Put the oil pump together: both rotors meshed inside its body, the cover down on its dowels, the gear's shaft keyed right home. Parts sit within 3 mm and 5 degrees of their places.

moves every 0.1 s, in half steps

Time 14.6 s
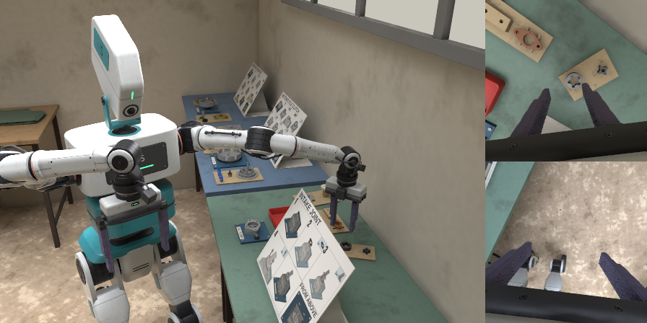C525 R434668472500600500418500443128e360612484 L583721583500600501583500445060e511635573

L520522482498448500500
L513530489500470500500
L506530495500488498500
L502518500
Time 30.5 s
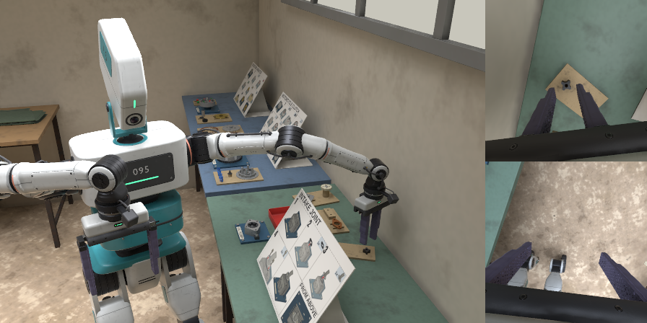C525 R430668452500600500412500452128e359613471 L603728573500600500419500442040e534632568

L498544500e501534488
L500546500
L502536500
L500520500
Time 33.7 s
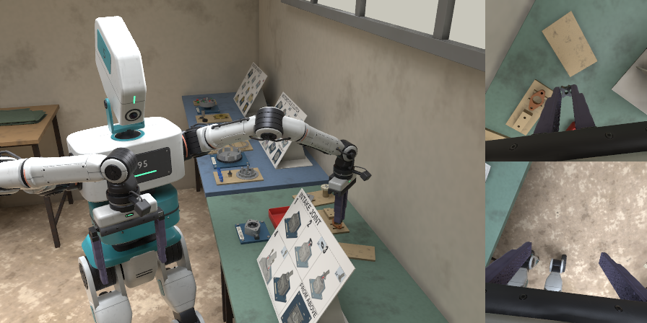C525 R433668462500600500415500447128e360613477 L581718592500600501441500419019e517618570

B452498542
L500500498500500500500 B459498536
B472499525
R500504496 B489500511
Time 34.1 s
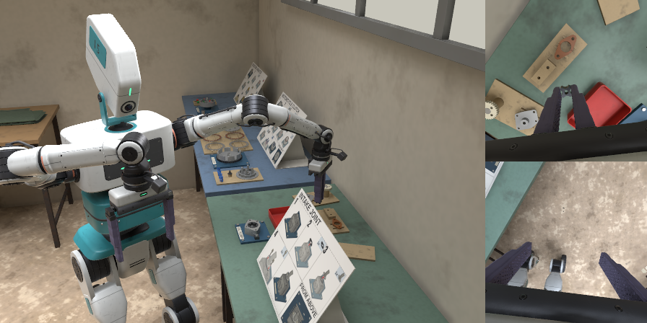C525 R436667483500600499422500438128e363612488 L569718629501600499451500413019e508618599

R499504494 L501500492
hold
L500500500
hold
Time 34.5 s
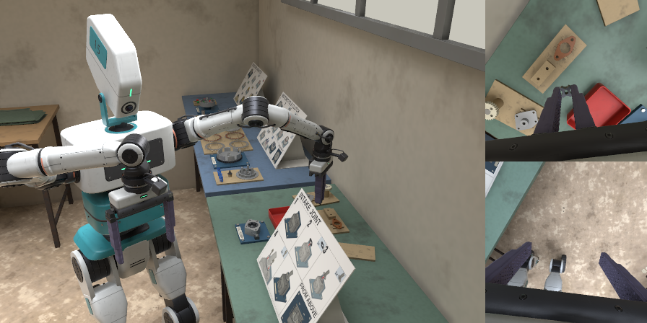C525 R437668481500600500422500438128e363612488 L569718627500600500451500413019e508618598

hold
hold
L500500498
hold
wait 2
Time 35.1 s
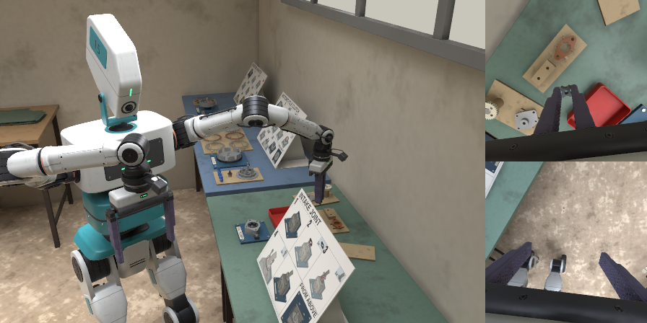C525 R437668481500600500422500438128e363612488 L569718627500600500451500413019e508618598

Le501490512
Le500482520
L498498500e500482518
L479498494500494500500e489482495
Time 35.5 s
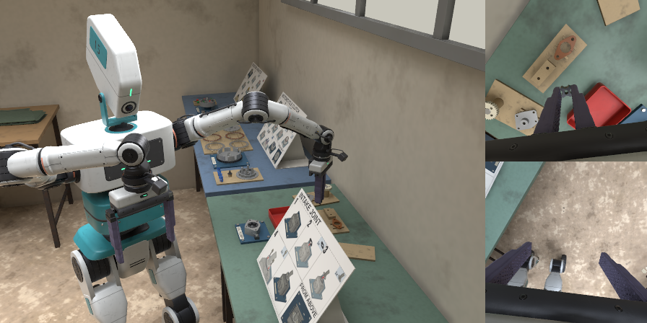C525 R437668481500600500422500438128e363612488 L569718627500600500451500413019e508615601

L456500485500486500500e475478473
L431498478500478500500
L410498472500472500500
L396498467500468500500
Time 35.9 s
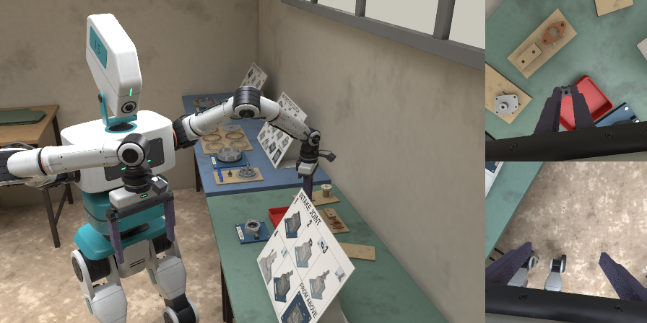C525 R437668481500600500422500438128e363612488 L555718623501600500466500406019e499608594

L392498466500466502500
L390498466500466502500
L390498466500466502500
L390498466498466502500
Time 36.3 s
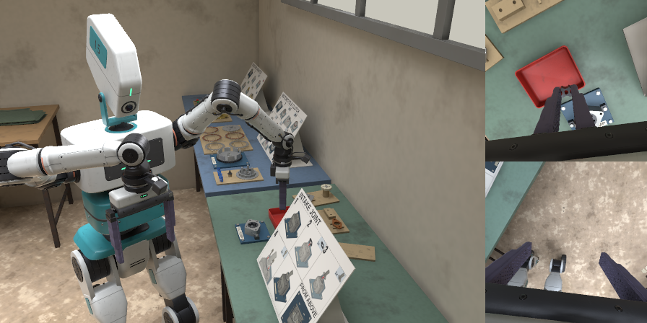C525 R437668481500600500422500438128e363612488 L530718615502600500491500400019e483600583

L392500466498468502500
L400504469500470502500e430478482
L415512473500474502500e444484488
L446524484498484502500e481500492
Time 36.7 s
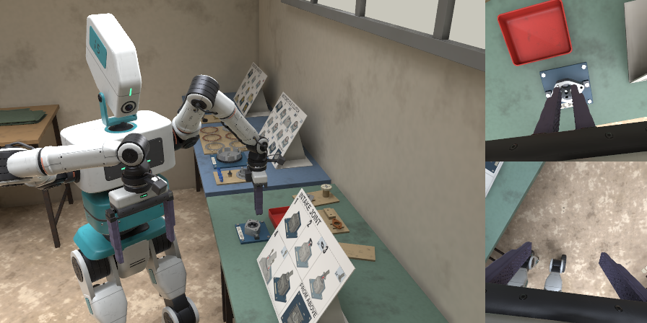C525 R437668481500600500422500438128e363612488 L508719608502600500515500401019e467596578

L479534494498494502500e516512498
L496526498e520510502
Le508504501
L500498498500500500500
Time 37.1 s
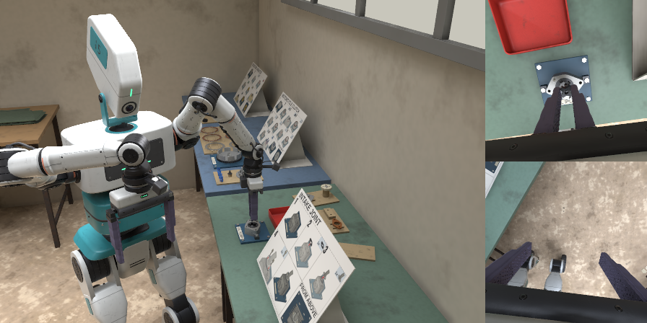C525 R437668481500600500422500438128e363613488 L506724608501600500517499402019e469598578

hold
L502500500
hold
hold
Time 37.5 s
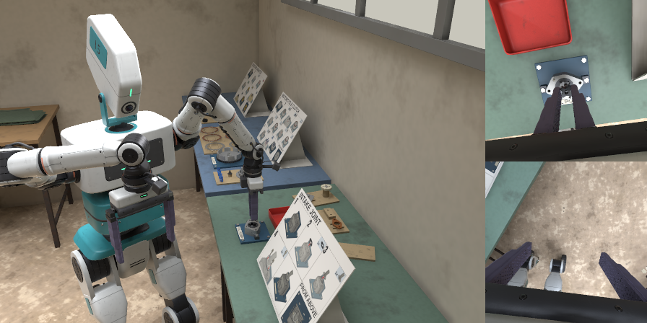C525 R437668481500600500422500438128e363613488 L506724608501600500517500402019e469598577

L498518502500496500500
L496534502500492500500
L498528502500494500500
L500516500
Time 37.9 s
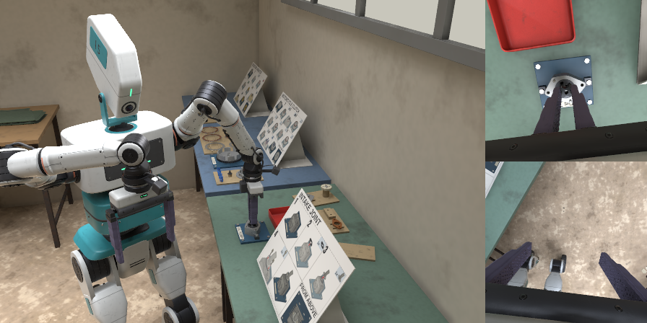C525 R437668481500600500422500438128e363613488 L505729608500600500521500402019e474600577

hold
hold
hold
L500502500
L500506498
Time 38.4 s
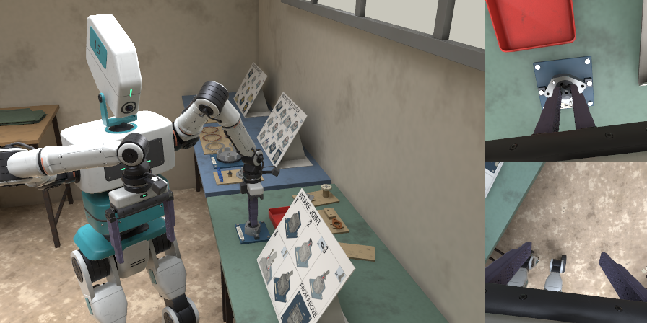C525 R437668481500600500422500438128e363613488 L505730608501600500521500402019e475601577

L500508498
L500508500
L500510500
L500510500
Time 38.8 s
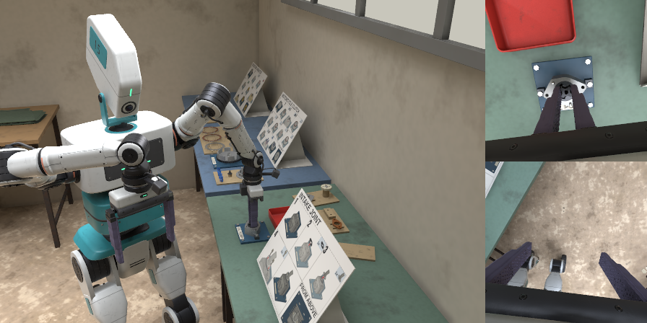C525 R437668481500600500422500438128e363613488 L505732608500600500521499402019e476602577

hold
hold
L500500500500500500510
L500500500500500500509
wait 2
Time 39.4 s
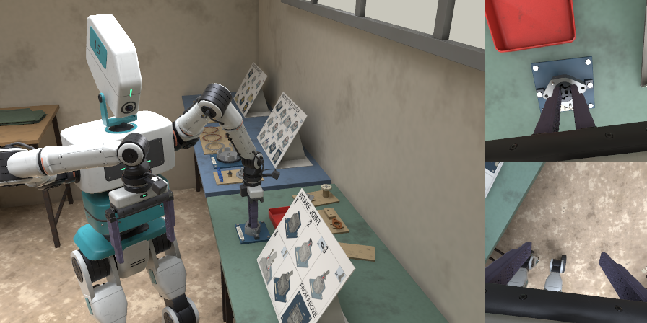C525 R437668481500600500422500438128e363613488 L505732607501600499521499402028e477602577

L498502504
hold
hold
hold
L500478500
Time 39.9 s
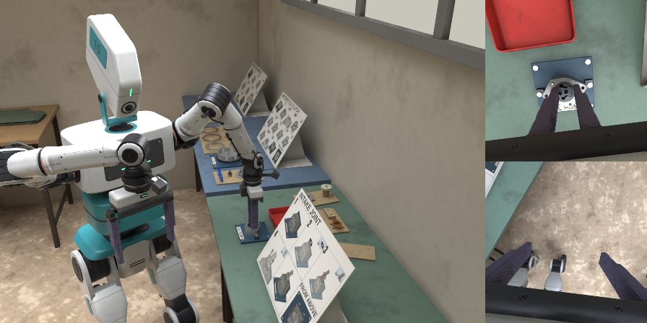C525 R437668481500600500422500438128e363613488 L505732608501600500521499402028e477602577

L504456504500502500500e471470509
L523452522500514500500e490472521
L543462545500528500504
L564480565500540500500
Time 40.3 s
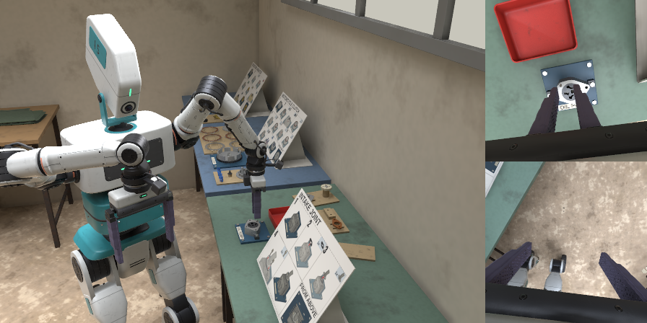C525 R436668481500600500422500438128e363613488 L510723613501600499510499401028e475597582

L577492578500546500506
L580498582500550500500
L582498581502552500508
L582496583502550500500
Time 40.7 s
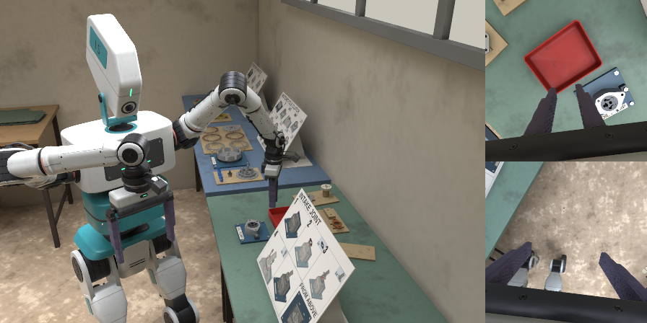C525 R437668481500600500422500438128e363613488 L528722630500600499473499404036e492598596

L580496584502550498500
L580498582502550498500
L582498581500550498504
L582498581500550498500
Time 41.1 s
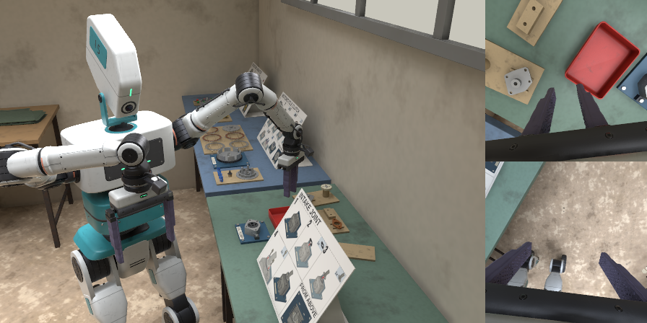C525 R437668481500600500422500438128e362613488 L546721649499600499438499422040e505603612

L580498582502550498500
L573504574502546498500
L563512561500538498500
L538524536500522498500
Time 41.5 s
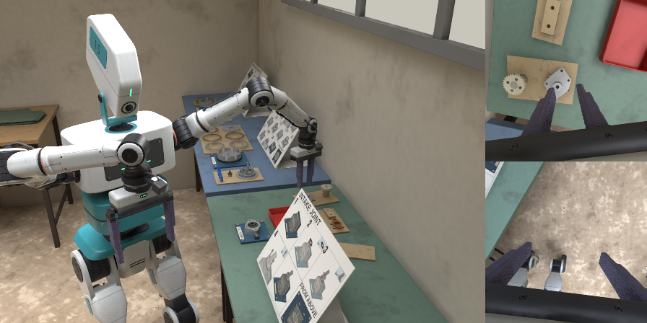C525 R437668481500600500422500438128e362613488 L561722665499600499415499448040e513612628

L513532513502508498500
L504522502
hold
hold
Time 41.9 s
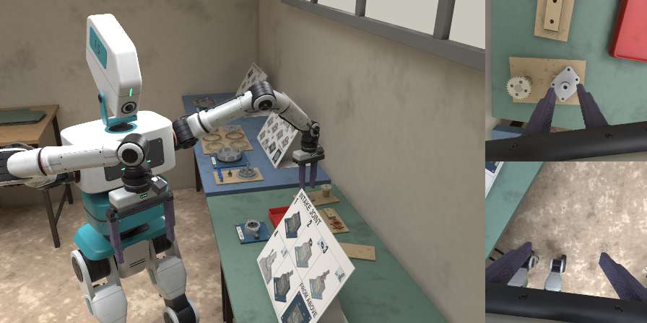C525 R437668481500600500422500438128e363613488 L563726667500600500413500451040e515615631

hold
L500522502
L500544504
L500548504
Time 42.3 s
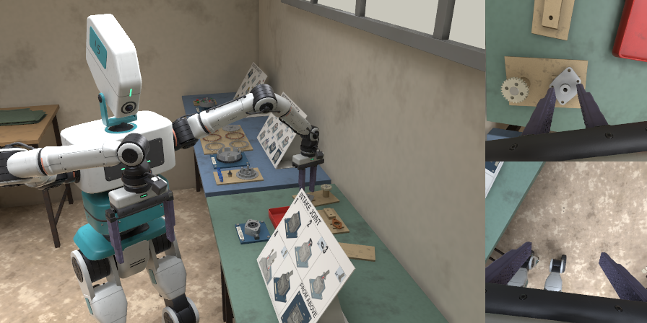C525 R437668481500600500422500438128e363613488 L563733668500600500413500451040e516618632

L502536502
L500518500
hold
hold
L500500500500500500460
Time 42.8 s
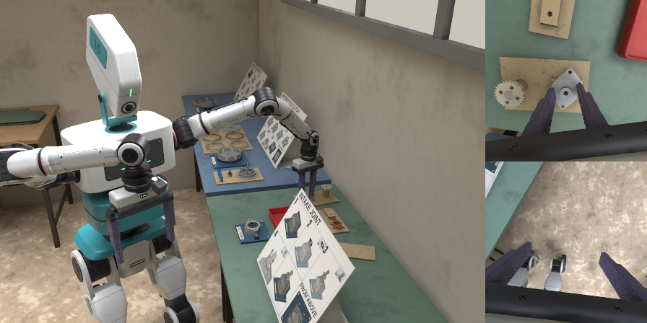C525 R437668481500600500422500438128e363613488 L563736668500600500413500451040e517621633

hold
hold
hold
hold
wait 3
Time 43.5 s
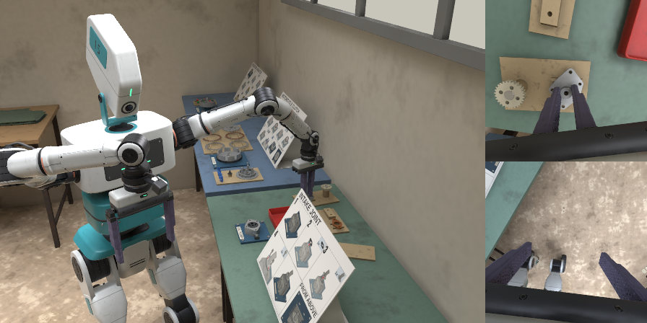C525 R437668481500600500422500438128e363613488 L564736668500600500413500451021e517621633

Le497494512
Le493486531
Le491484541
L500500500e489486544
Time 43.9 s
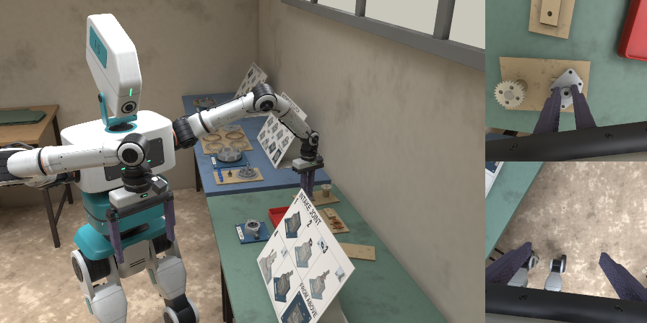C525 R437668481500600500422500438128e363612488 L564736668500600500413500451021e516619638

Le489490546
Le489492544
Le489494544
Le489498544
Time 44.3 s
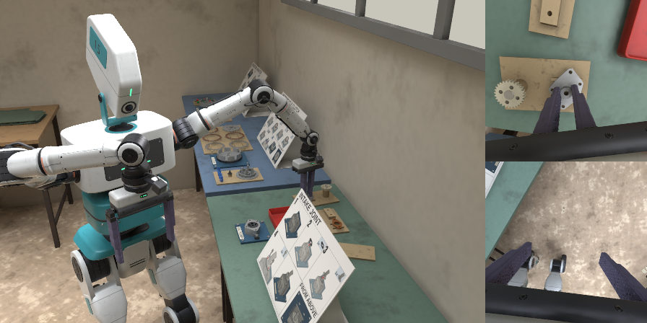C525 R437668481500600500422500438128e363612488 L563736668500600500413500451021e513616648

L500488500e487492532
L500466500
L495442494500492500500
L484424484500476502500
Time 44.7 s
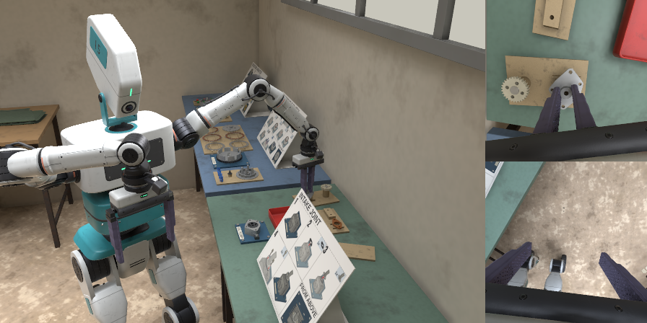C525 R437668482500600500422500438128e363613488 L563729667500600500414500449021e509611651

L471434471500456502500
L459464456500434502500
L452488449500422502500
L450496449500418500500
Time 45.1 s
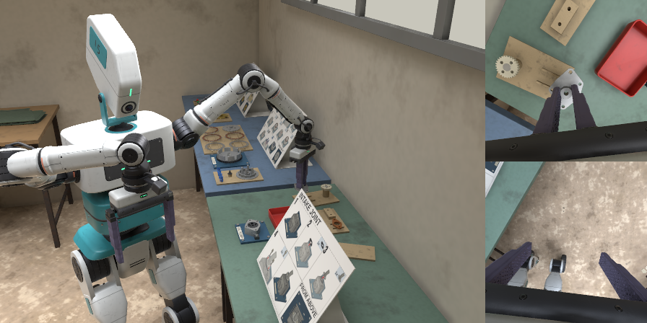C525 R437668481500600500422500438128e363612488 L555720659500600500446500416021e505600638

L448496449498418500500
L448494447498418500500
L450496447500418502500
L450496447500420502500
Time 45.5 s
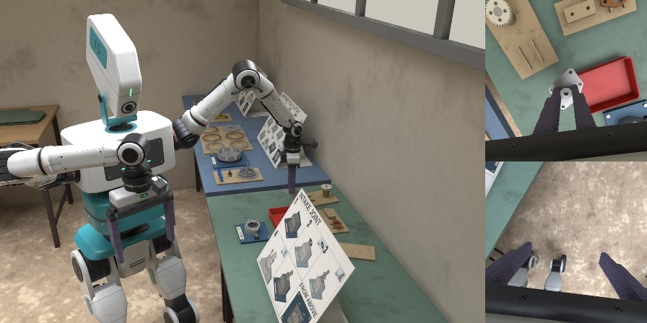C525 R437668481500600500422500438128e363612488 L543719647500600500507500400021e500595623

L450496447500420502500
L450496449500418500500
L450496447498418500500e467492437
L448494447498418500500e463494436
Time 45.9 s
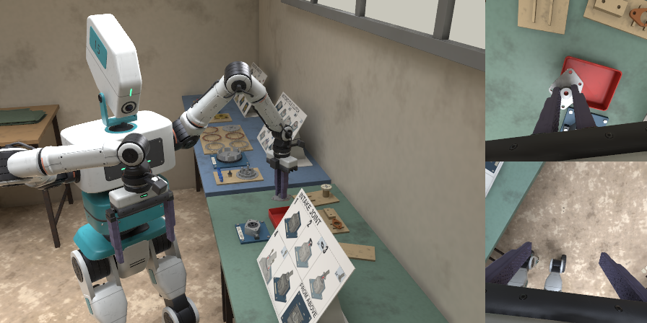C525 R437668481500600500422500438128e363612488 L532718635501600500565500424021e493592607

L448494449500418502500e460502430
L450496447500420502500
L450496447498420502500
L448496447498418502500
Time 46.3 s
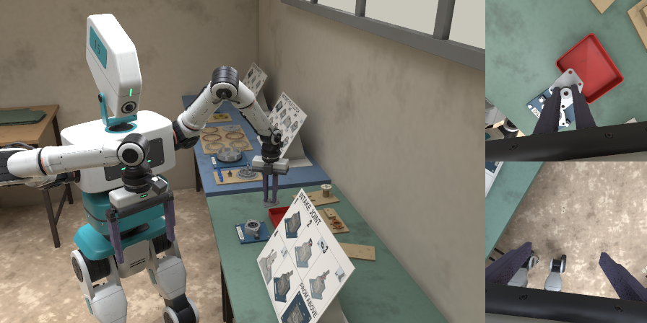C525 R437668481500600500422500438128e363612488 L521717624500600500597500477021e483593591

L450496447500418502500
L450496447500418500500e433518437
L450500451500422500500e434512453
L455504457498428502500e449498479
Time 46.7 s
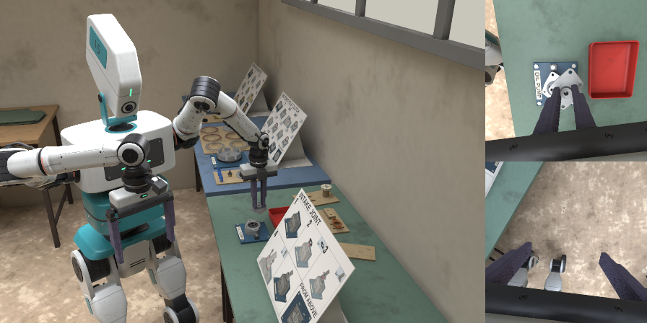C525 R437668481500600500422500438128e363612488 L510716612501600501593499538021e468597577

L468516467498446502500e483486506
L486530483500474500500e518490516
L495530494500492500500e527500511
Le515504504
